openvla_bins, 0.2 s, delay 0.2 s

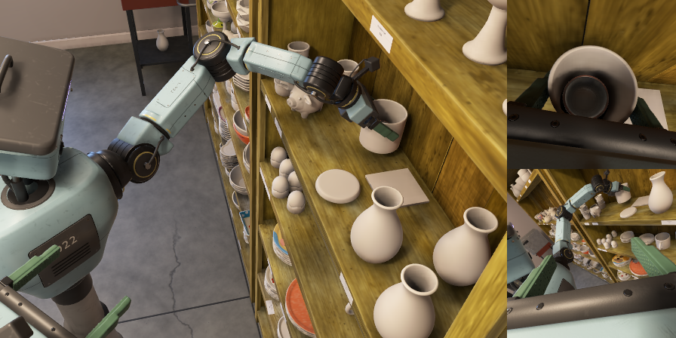R -221 148 631, 45 -48 75, 83 53 -16, 110. L 310 -111 1123, 77 41 49, 10 68 -73, 94. Camera 2237, 0 -72 -69

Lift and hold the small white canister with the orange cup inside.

146 125 149 126 137 129 255 111 139 111 128 140 139 195
